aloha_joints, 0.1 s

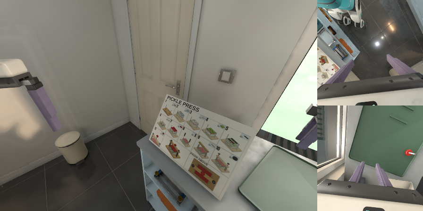R joints 90 63 -74 55 -99 103 124, 494 -574 172, 1 1 -100, -73 68 0, 43. L joints 147 66 -116 105 -61 111 -124, 361 355 331, 0 0 -100, -29 96 0, 128. Torso joints 394. Base. Camera 159 2 528, 86 3 -50, 3 -100 0
[2.569, 1.146, -2.021, 1.829, -1.071, 1.930, -2.164, 1.00, 1.573, 1.101, -1.290, 0.961, -1.728, 1.799, 2.163, 0.34, 0.394, 0.000, 0.000, 0.000]

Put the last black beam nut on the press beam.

[2.569, 1.149, -2.020, 1.828, -1.072, 1.930, -2.167, 1.00, 1.575, 1.090, -1.292, 0.949, -1.733, 1.801, 2.161, 0.34, 0.394, -0.007, 0.000, -0.030]
